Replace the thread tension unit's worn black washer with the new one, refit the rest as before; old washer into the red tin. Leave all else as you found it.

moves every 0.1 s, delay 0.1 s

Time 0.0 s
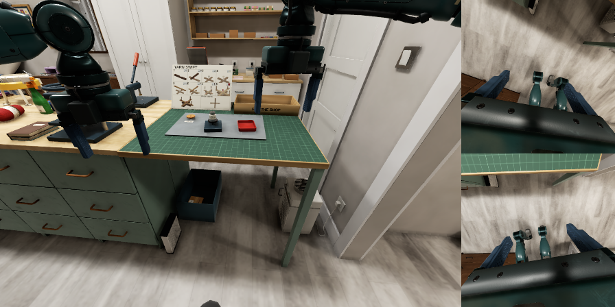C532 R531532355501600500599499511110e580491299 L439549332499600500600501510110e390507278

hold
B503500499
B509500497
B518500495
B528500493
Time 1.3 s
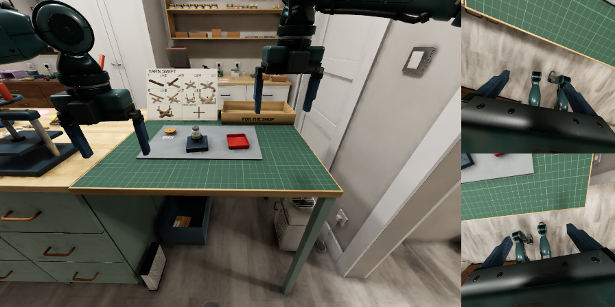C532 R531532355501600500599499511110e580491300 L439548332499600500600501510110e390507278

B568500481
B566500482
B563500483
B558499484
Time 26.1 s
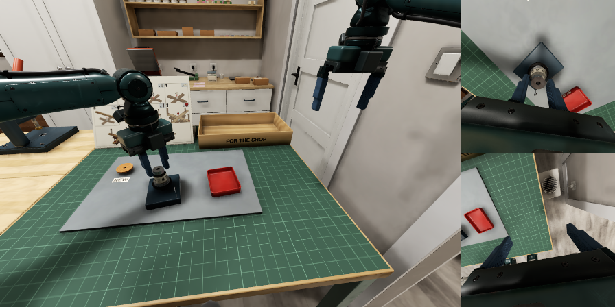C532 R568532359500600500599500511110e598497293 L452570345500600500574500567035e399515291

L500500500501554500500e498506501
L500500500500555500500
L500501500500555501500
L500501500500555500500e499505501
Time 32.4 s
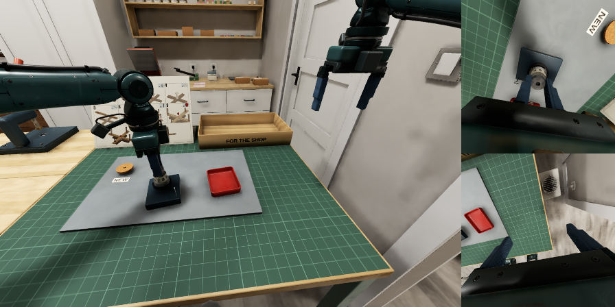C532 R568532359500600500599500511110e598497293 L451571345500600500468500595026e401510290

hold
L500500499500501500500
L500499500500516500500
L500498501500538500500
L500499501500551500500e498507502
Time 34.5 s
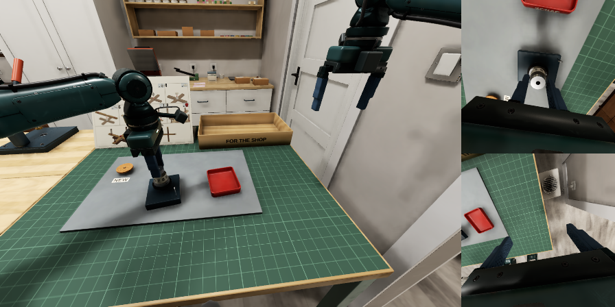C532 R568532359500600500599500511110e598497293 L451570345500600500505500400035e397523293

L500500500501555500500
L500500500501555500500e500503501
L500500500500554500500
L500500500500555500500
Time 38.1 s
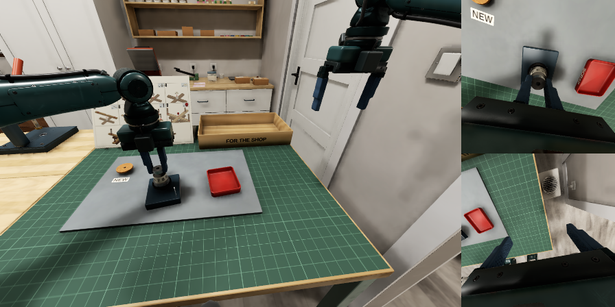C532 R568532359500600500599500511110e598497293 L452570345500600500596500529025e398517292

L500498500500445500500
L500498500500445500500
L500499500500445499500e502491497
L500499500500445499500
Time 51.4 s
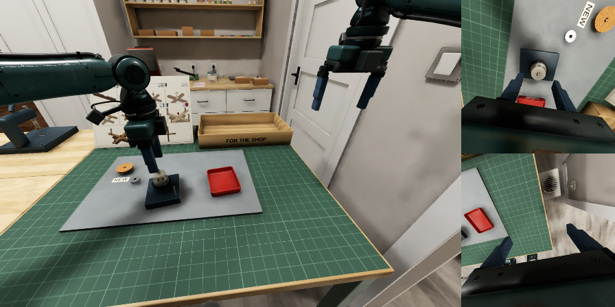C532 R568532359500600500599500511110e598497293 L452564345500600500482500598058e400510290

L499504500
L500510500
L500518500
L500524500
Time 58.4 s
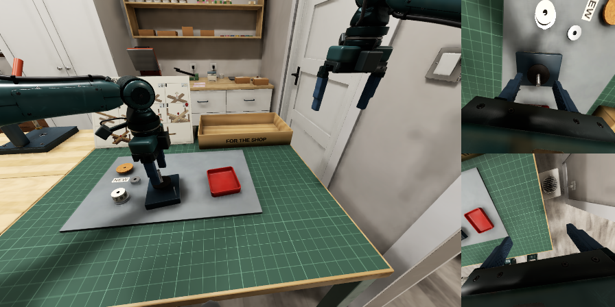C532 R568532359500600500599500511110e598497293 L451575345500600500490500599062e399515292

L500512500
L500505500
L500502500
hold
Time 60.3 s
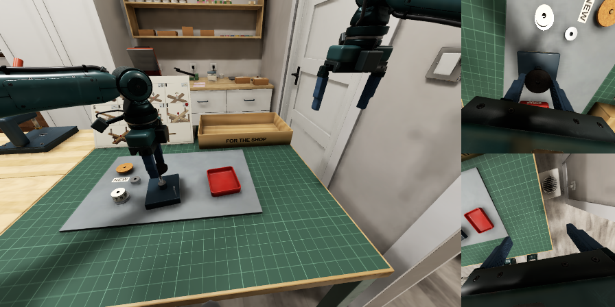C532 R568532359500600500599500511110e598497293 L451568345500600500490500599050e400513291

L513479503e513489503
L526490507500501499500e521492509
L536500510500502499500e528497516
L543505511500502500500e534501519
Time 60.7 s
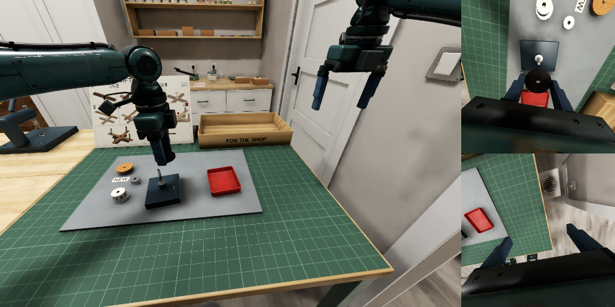C532 R568531359500600500599500511110e598497294 L460561347500600500491500600050e406509293

L546505512501502500500e538502518
L547506512501503500500e541504517
L546507512e541506515
L542515511500502500500e539510513
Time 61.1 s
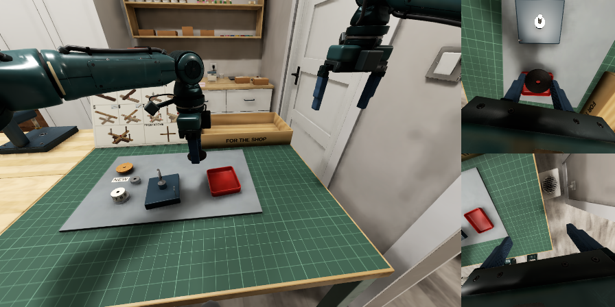C532 R568531359500600500599500511110e598497293 L480563353500600500495500600050e422510301

L537524509500502500500
L525531507
L513531504
L505524502
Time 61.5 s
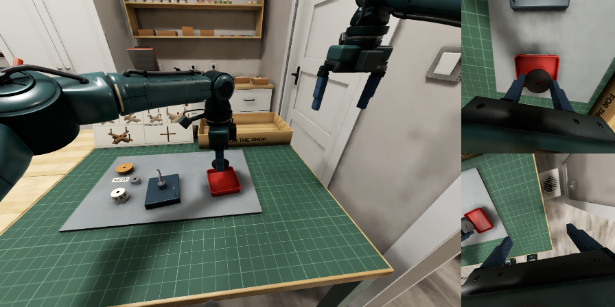C532 R568532359500600500599500511110e598497293 L493574356499600500497500600050e437516306

L502515500
L501507500
hold
L499500500500501500500
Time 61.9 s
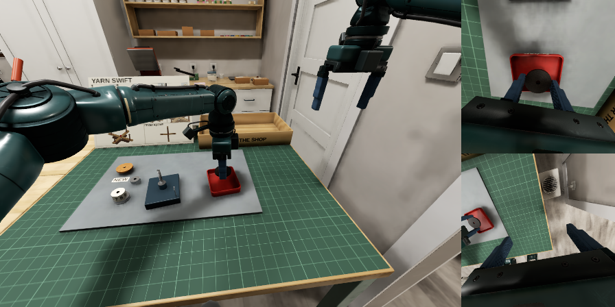C532 R568532359500600500599500511110e598497293 L495580356500600500496500600050e438520307

hold
hold
L500504498
L500510497
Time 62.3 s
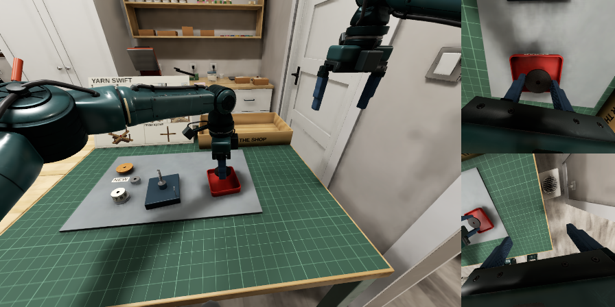C532 R568532359500600500599500511110e598497293 L494580356500600500497500600050e438520307

L499516497
L500519499e499505501
L500516499
L500510500500500500510
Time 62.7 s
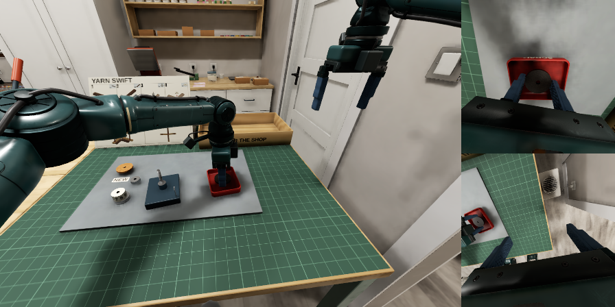C532 R568532359500600500599500511110e598497293 L494588355500600500497500600050e437522308

L500505500500500500508
hold
hold
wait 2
L500494500
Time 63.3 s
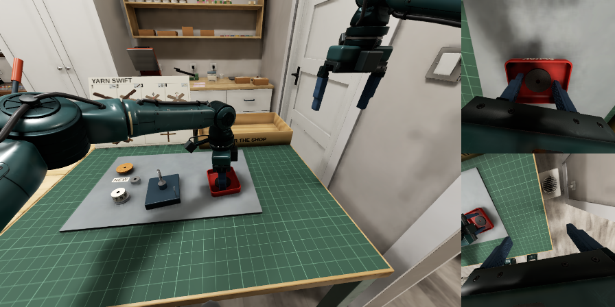C532 R568532359500600500599500511110e598497293 L494589355500600500497500600058e437523308

L500485500
L500472500
L499461501
L493456502
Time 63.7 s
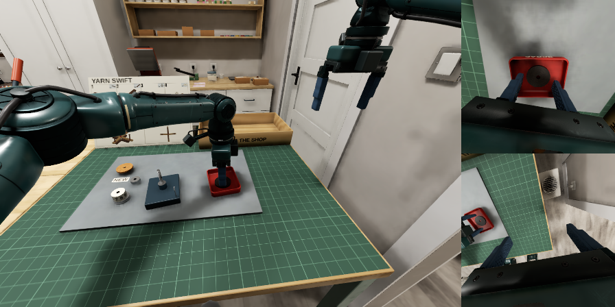C532 R568532359500600500599500511110e598497293 L494583355500600500497500600058e437520308

L484458502500500500514e492480492
L469472505e480485491
L455486508500501500500e471494493
L449496509e467500493
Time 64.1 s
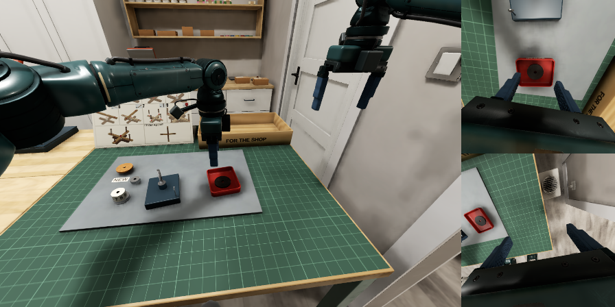C532 R568532359500600500599500511110e598497293 L489567356500600500497500600069e432512304

L447500509500501500500e467502493
L447501509e469503492
L447501509500501500500e473504493
L446500510e475505492
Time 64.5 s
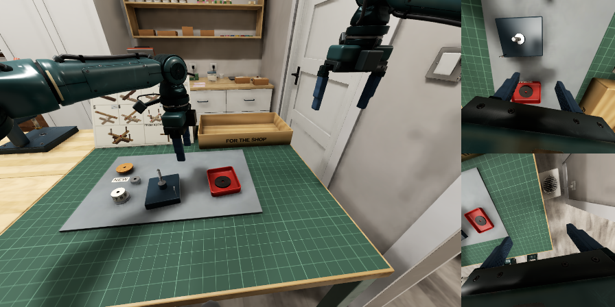C532 R568531359500600500599500511110e598497293 L464565361501600500499500600072e418513301

L447500509500501500500e478504492
L447501508500501501500
L448501509500501501500
L447501509
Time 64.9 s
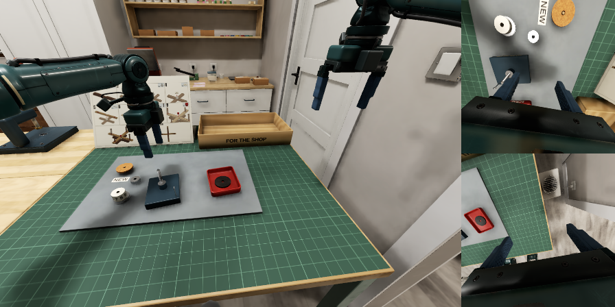C532 R568531359500600500599500511110e598497293 L440565365501600500501500600072e408515297

L447501509500501500500
L450505508
L455511507500501501500e495508500
L470523505e496510501
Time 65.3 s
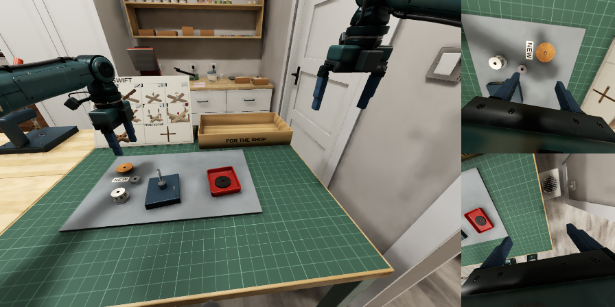C532 R568531359500600500599500511110e598497293 L417566369501600500502500600072e402519295

L486531503e495513501
L495528501
L499518500
L500508500
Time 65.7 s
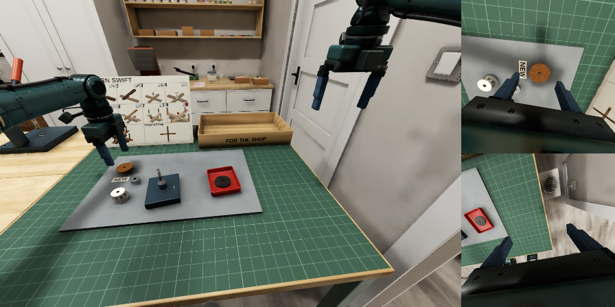C532 R568531359500600500599500511110e598497293 L409576370500600500503500600072e400524296

hold
hold
L501505501500500500490
L502510502
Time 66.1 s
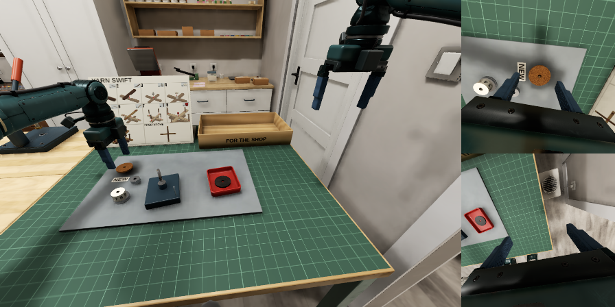C532 R568531359500600500599500511110e598497293 L409579370500600500503500600072e400525296

L502516502
L502518502
L501516501
L500511500
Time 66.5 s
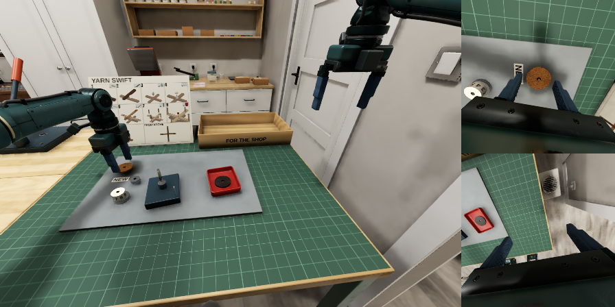C532 R568531359500600500599500511110e598497293 L409585371500600500503500600062e400528296

L500505500
hold
L500500500
L500500500500500500481
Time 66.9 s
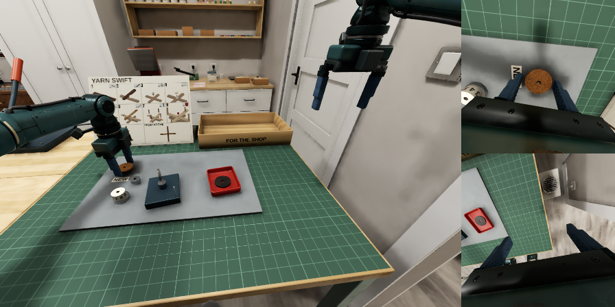C532 R568531359500600500599500511110e598497293 L410588371500600500503500600062e400529297

hold
hold
hold
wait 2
L500494500
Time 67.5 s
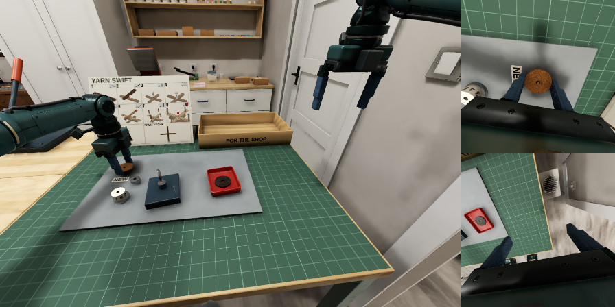C532 R568531359500600500599500511110e598497293 L410588371500600500503500600050e400529297

L500486500
L501474500
L503464499e504482498
L511458494500501500500e503477496
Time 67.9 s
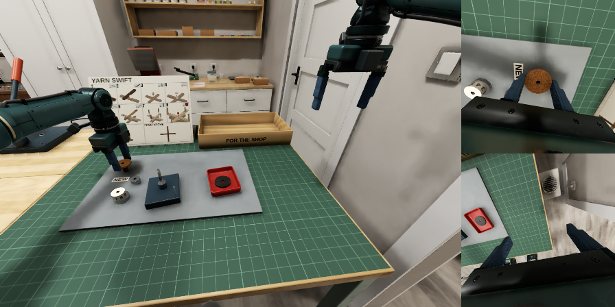C532 R568531359500600500599500511110e598497293 L410582371500600500503500600050e400527296

L520458488499502500500e501476492
L531469480499502500500
L540481475500502500500
L544493473500503499500
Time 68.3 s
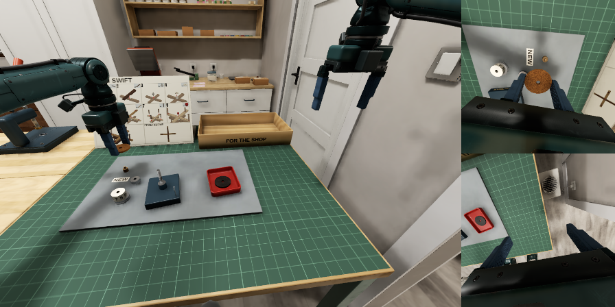C532 R568532359500600500599500511110e598497293 L418565366500600500505500600050e400517293

L546499472500504499500
L543502474499503499500e499493496
L537501477499502499500e502492498
L527501483500502499500
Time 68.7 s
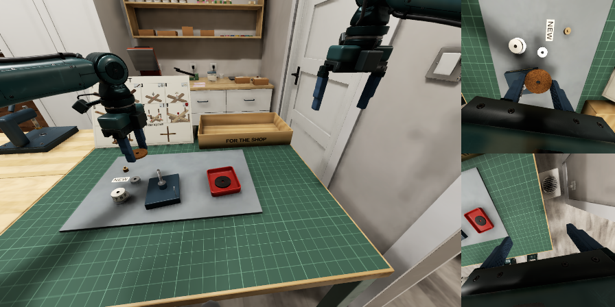C532 R568532359500600500599500511110e598497293 L437564353500600500510500600050e398514290

L517501490
L508501496
L502500499
L500500500
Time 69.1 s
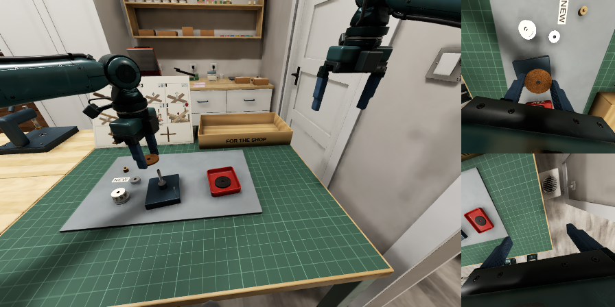C532 R568532359500600500599500511110e598497293 L446564348500600500511500599050e398512290

hold
L500500500
L503500499
L507501497
L511502494
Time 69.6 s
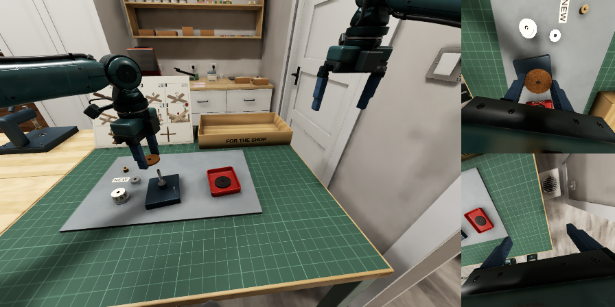C532 R568532359500600500599500511110e598497293 L446564348501600500511500599050e399512290

L514504493
L511506495
L505509497
L501509498
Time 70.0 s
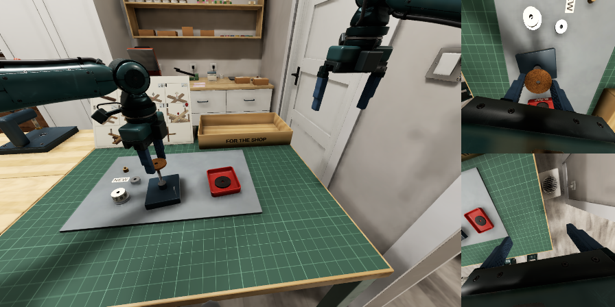C532 R568532359500600500599500511110e598497293 L451567345500600500511500599050e400512291

L500508500
L500507500
L500508500
L500512500
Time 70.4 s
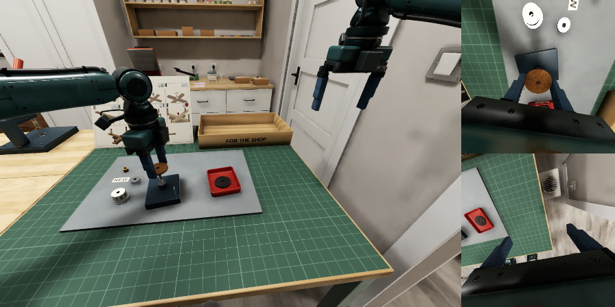C532 R568532359500600500599500511110e598497293 L452570345501600500511500599050e399514291

L500516500
L500518500500500501500
L500519500e501504502
L500516500
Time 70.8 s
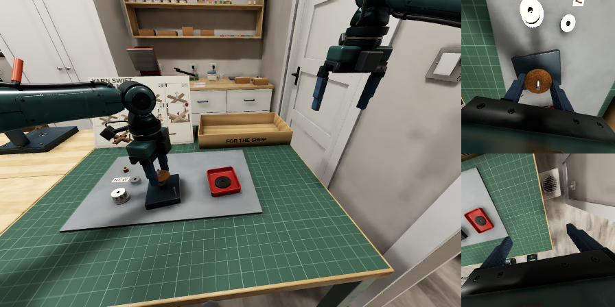C532 R568532359500600500599500511110e598497293 L452577345500600500511500599050e399517292

L500511500500500500512
L500506500
hold
hold
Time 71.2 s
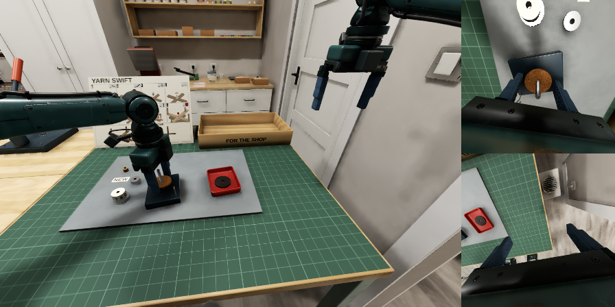C532 R568531359500600500599500511110e598497293 L452581345500600500511500599062e399518292

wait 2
L500497500
L500492500
L500484500
L500478500
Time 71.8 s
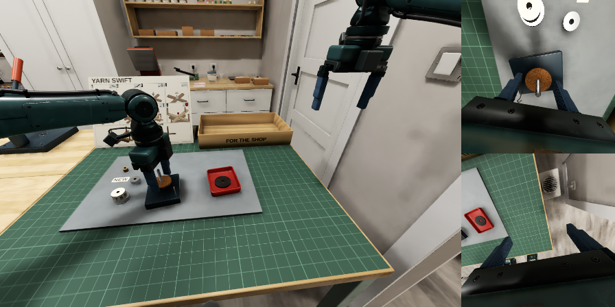C532 R568531359500600500599500511110e598497293 L452580345500600500511500599062e399517292

L500471500
L499467500
L491470498500498500500e498487492
L481477496500495499500e490490487
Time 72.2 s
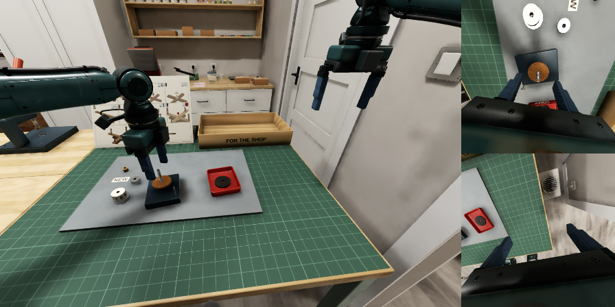C532 R568531359500600500599500511110e598497293 L451568345500600500511500599062e399513291

L466488493500490500500e480497482
L455500491500486500500e473504477
L451510490500486500500e471509475
L454517490500487500500e474512477
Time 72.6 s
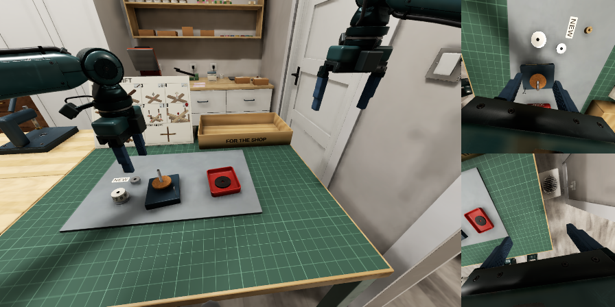C532 R568532359500600500599500511110e598497293 L438562342500600500497500600062e392511283

L468529493499491500500
L484537497499495501500
L494531499500498501500
L499519499
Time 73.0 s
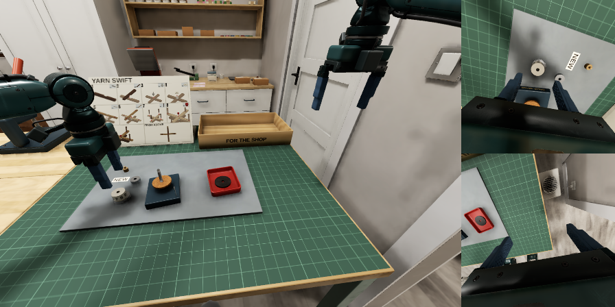C532 R568531359500600500599500511110e598497293 L424574339500600500483501599062e383518276

L500508500
L500503500
hold
L500500500
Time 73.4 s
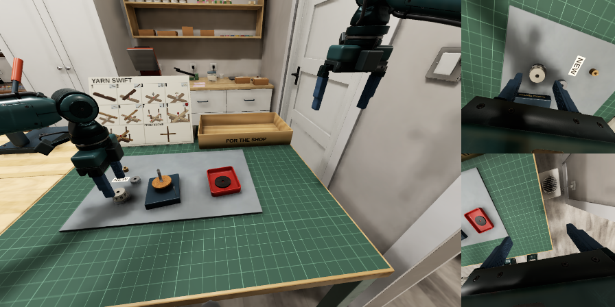C532 R568531359500600500599500511110e598497293 L423579339500600500483500599062e382520276

L500500500500500500491
L500505499
L499512498
L499520498
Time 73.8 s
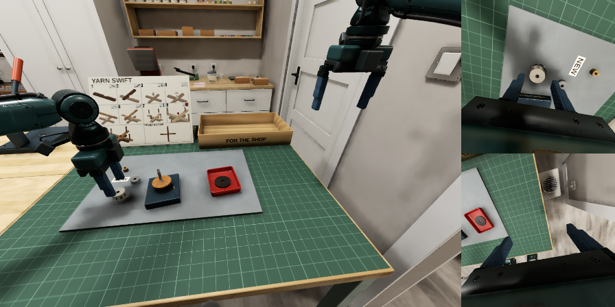C532 R568531359500600500599500511110e598497293 L423580339500600500483500599053e382520276

L500524499e499507502
L500521500e500504502
L500513500
L500506500
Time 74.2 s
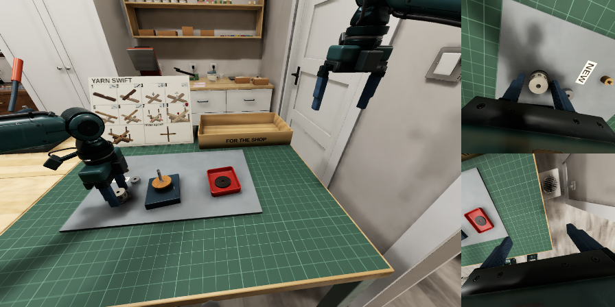C532 R568532359500600500599500511110e598497293 L423588338500600500483500598053e382523277

hold
hold
L501500500500500500478
hold
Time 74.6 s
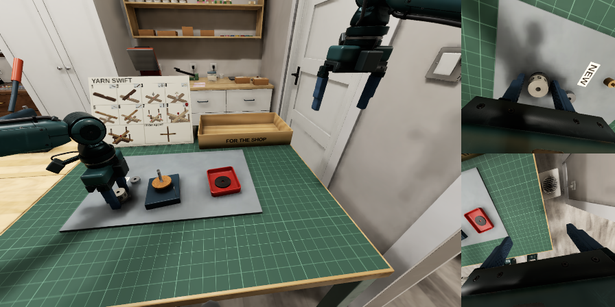C532 R568532359500600500599500511110e598497293 L423590338500600500483500599053e381524277

L500500500
hold
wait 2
L500496500
L500491500
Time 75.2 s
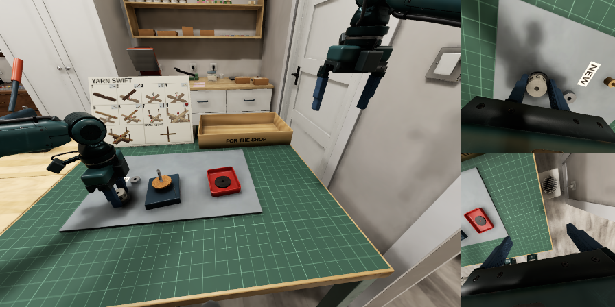C532 R568532359500600500599500511110e598497293 L423590338500600500483500599041e381524277

L500482500
L500473500
L501464501
L504459501
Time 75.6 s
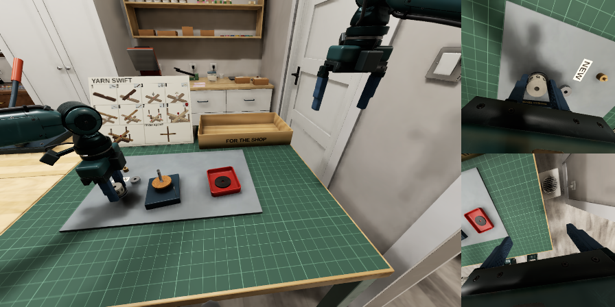C532 R568532359500600500599500511110e598497293 L423583338500600500483500599041e382521276

L512459503e510481503
L521464505e516480509
L532476507e520485516
L538487509e523489520
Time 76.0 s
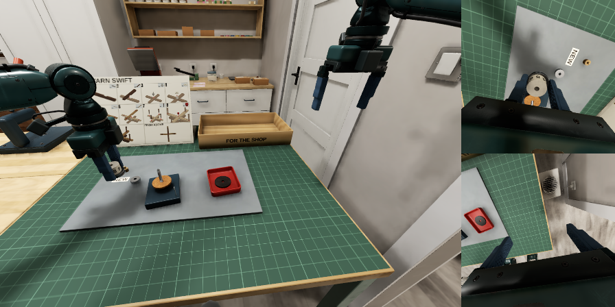C532 R568531359500600500599500511110e598497293 L428566340500600500483500599041e386514278

L536495509e521493518
L529500507e518496515
L520501504500500499500
L512500503
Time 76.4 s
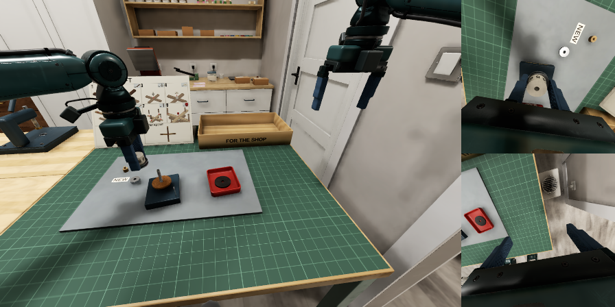C532 R568532359500600500599500511110e598497293 L443563343499600500483500598041e395510286

L506500502
hold
hold
hold
